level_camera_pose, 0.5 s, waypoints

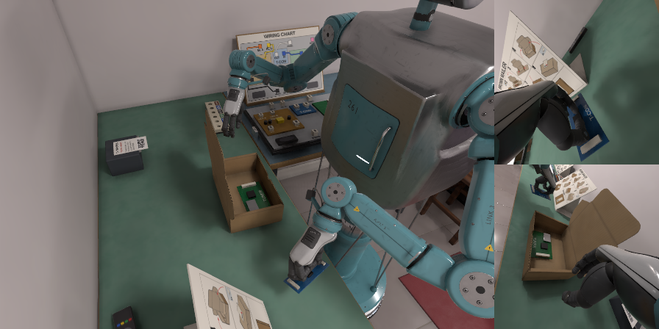R -35 574 807, 0 100 0, -38 0 -93, 40, tips 15 20 124, 21 74 125, 4 75 125. L 152 664 339, 17 97 -19, 77 -1 64, 7, tips 17 -29 107, 18 -58 109, 7 -44 66. Base. Camera 728, 1 67 74, 100 -1 0
R491644452500600500462500407040t500500500i500500500m500500500 L538666335517597481577499564007t500500500i500500500m500500500 B500500500

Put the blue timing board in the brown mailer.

Rt501500500i500501500 L526661352505597475598500518004t500498499i500504498
